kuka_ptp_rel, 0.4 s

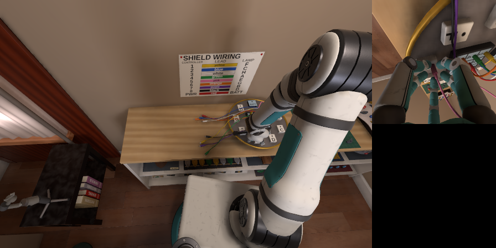R joints 4 28 138 -111 22 151, 482 -112 93, 33 -37 -87, 60 -63 50, 28, tips 0 -22 147, 21 -7 147, 13 18 147, -13 18 147, -21 -7 147. Torso joints 732. Base. Camera 10 198 864, 53 9 -85, 16 -99 0

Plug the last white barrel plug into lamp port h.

PTP_REL {A1 -6.43, A2 -3.82, A3 6.01, A4 2.47, A5 2.12, A6 4.10}
GRIP(33.8)
SET_thumb({thumb_x 0.0, thumb_y -1.6, thumb_z -0.3})
SET_index({index_x 2.0, index_y -1.1, index_z -0.1})
SET_middle({middle_x 1.1, middle_y 1.0, middle_z 0.0})
SET_ring({ring_x -1.0, ring_y 0.9, ring_z -0.4})
SET_little({little_x -1.8, little_y -1.1, little_z -0.2})
